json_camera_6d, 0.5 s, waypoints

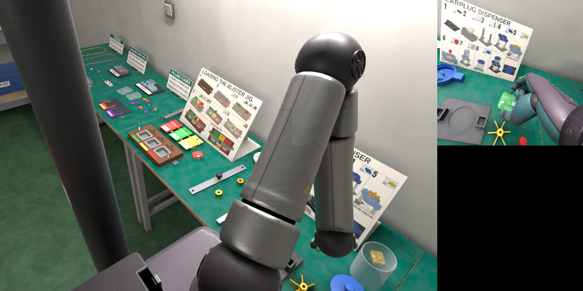R 287 263 819, -19 57 80, 87 -28 41, 28, tips 15 16 125, 15 75 126, 6 44 71, -10 40 64, -21 40 58. Base. Camera 1683, 5 -78 -62
{"arm": {"position": [0.287, 0.263, 0.819], "rotation": [-0.458, -0.771, 0.443, 0.867, -0.279, 0.412], "gripper": 0.028, "thumb": [0.015, 0.016, 0.125], "index": [0.015, 0.075, 0.126], "middle": [0.006, 0.044, 0.071], "ring": [-0.010, 0.040, 0.064], "little": [-0.021, 0.040, 0.058]}, "base": [0.000, 0.000, 0.000]}

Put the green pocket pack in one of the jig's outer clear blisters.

{"arm": {"position": [0.163, 0.226, 0.875], "rotation": [-0.555, -0.734, 0.392, 0.800, -0.340, 0.495], "gripper": 0.025, "thumb": [0.016, 0.019, 0.124], "index": [0.015, 0.073, 0.126], "middle": [0.007, 0.044, 0.072], "ring": [-0.010, 0.040, 0.064], "little": [-0.021, 0.039, 0.058]}, "base": [0.000, 0.000, 0.000]}
